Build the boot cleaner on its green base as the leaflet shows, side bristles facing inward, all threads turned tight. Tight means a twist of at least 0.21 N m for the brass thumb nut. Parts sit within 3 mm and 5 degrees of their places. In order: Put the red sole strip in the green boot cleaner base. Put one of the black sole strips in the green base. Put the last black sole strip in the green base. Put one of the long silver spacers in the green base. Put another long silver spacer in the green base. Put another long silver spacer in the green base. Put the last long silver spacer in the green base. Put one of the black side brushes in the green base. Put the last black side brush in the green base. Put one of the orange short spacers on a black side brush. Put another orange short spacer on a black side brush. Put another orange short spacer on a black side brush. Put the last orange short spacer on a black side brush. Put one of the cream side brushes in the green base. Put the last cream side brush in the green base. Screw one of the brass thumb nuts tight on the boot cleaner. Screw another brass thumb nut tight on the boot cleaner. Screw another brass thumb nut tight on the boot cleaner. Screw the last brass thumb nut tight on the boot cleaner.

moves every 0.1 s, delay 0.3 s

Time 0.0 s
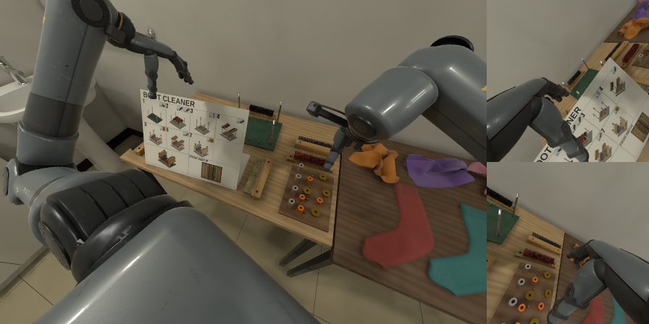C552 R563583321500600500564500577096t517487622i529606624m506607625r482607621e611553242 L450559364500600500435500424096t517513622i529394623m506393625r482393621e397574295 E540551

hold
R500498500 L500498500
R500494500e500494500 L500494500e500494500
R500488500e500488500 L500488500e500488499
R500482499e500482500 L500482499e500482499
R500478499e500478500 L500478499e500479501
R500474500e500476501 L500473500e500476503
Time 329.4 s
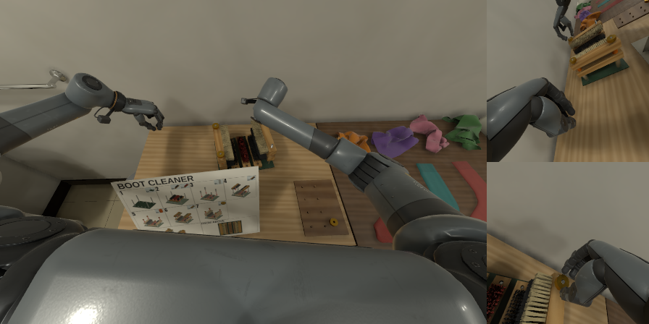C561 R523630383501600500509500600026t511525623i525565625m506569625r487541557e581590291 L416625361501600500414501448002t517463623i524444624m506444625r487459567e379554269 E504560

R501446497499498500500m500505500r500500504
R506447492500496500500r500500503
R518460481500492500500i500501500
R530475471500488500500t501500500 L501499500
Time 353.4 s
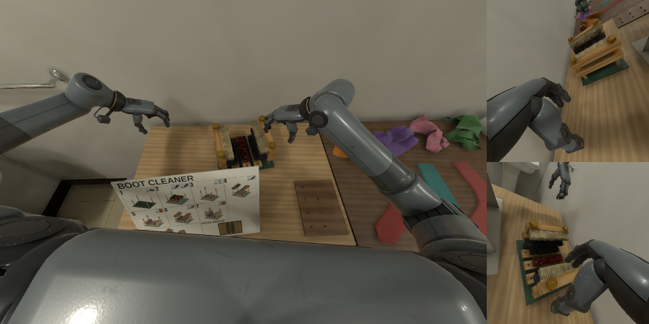C561 R535615344500600500419500558078t517500624i528594624m506595625r487541565e607594264 L416625361501600500415501448070t516497623i528410624m506410624r487459567e380554269 E504560

R520486494
R516490495
R511494496
R507498498
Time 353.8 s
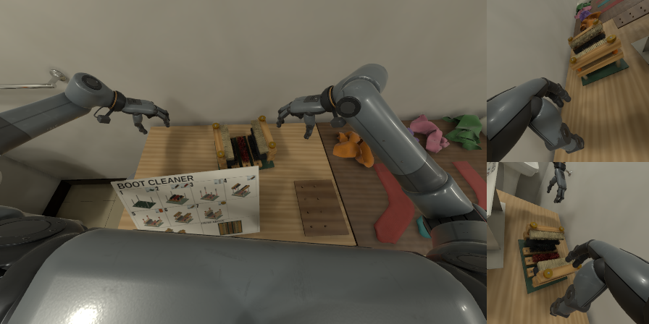C561 R545605341500600500419500558080t517498624i528595624m506595625r487540567e613590260 L416625361501600500415501448070t516497623i528410624m506410624r487459567e379554269 E504560

hold
hold
R500500500
hold
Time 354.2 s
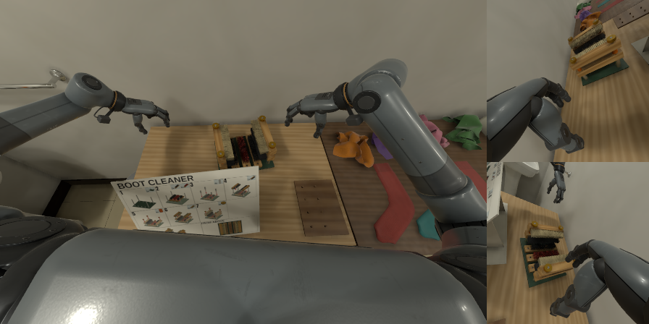C561 R550603339500600500418500558080t517498624i528595624m506595625r487540567e615588258 L416625361501600500415501448070t516497623i528410624m506410624r487459567e379554269 E504560

hold
hold
hold
hold
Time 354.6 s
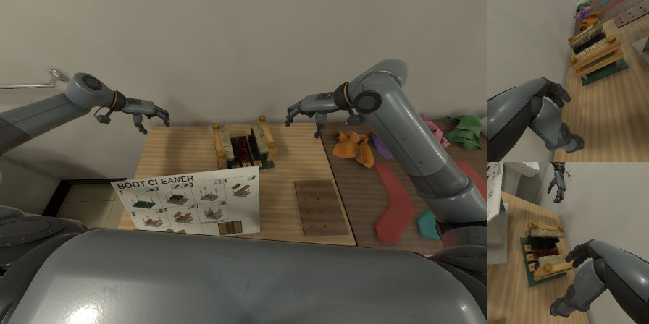C561 R550603339500600500418500558080t517498624i528595624m506595625r487540567e615588257 L416625361501600500415501448070t516497623i528410624m506410624r487459567e380554269 E504560

hold
hold
hold
hold
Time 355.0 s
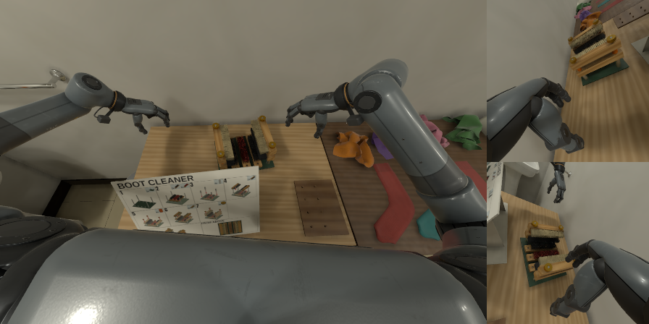C561 R550603339500600500418500558080t517498624i528595624m506595625r487540567e615588258 L416625361501600500415501448070t516497623i528410624m506410624r487459567e379554269 E504560

done
